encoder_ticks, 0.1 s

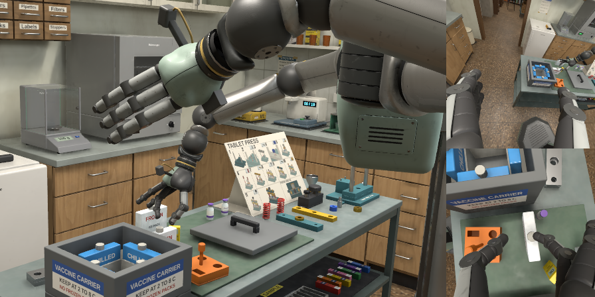R joints 71 54 -97 75 -45 11 139, 613 -325 153, 23 37 -90, 88 -47 3, 42, tips 0 -31 145, 23 103 129, 0 29 146, -23 103 129. L joints 91 130 -68 142 -43 28 -166, 380 379 568, 73 -45 -52, -44 -89 14, 126, tips 0 76 145, 23 -74 147, 0 -74 147, -23 -74 147. Torso joints 919. Base. Camera 87 1114 678, 24 -95 -20, -97 -25 5
2858,2657,940,2896,1540,2172,3631,42,0,-31,145,23,103,129,0,29,146,-23,103,129,3088,3524,1279,3662,1564,2362,160,126,0,76,145,23,-74,147,0,-74,147,-23,-74,147,919,0,0,2048

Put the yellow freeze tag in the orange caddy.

2825,2697,955,2903,1602,2166,3692,43,0,-31,145,23,103,129,0,30,147,-23,103,129,3088,3523,1282,3661,1562,2363,163,126,0,76,145,23,-74,147,0,-74,147,-23,-74,147,918,0,0,2048
